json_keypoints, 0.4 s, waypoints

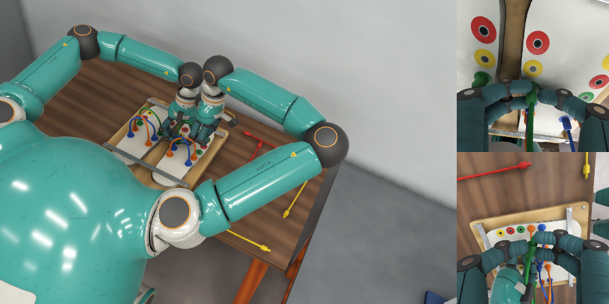R 406 -135 928, 0 2 -100, -99 13 1, 5, tips 0 -13 129, 12 9 131, -12 9 130. L 440 -35 810, -22 -1 -98, 16 -99 -2, 6, tips 0 14 128, 12 -9 129, -12 -9 129. Base. Camera -280 -398 1752, 62 17 -76, 43 -89 15
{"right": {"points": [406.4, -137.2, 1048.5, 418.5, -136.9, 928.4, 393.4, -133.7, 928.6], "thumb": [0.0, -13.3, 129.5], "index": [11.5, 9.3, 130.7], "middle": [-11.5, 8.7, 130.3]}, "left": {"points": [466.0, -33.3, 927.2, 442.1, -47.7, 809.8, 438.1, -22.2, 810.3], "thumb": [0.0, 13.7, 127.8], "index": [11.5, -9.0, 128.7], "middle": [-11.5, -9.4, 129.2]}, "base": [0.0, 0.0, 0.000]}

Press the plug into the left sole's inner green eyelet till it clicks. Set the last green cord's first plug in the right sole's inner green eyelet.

{"right": {"points": [406.5, -137.1, 1048.4, 416.0, -136.6, 928.3, 396.1, -134.0, 928.4], "thumb": [0.0, -7.7, 126.9], "index": [11.5, 3.7, 127.8], "middle": [-11.5, 3.1, 127.3]}, "left": {"points": [446.0, -33.4, 950.8, 445.2, -46.3, 830.8, 441.1, -20.6, 830.9], "thumb": [0.0, 13.3, 127.8], "index": [11.5, -9.1, 129.0], "middle": [-11.5, -9.3, 129.2]}, "base": [-0.1, -0.1, 0.000]}
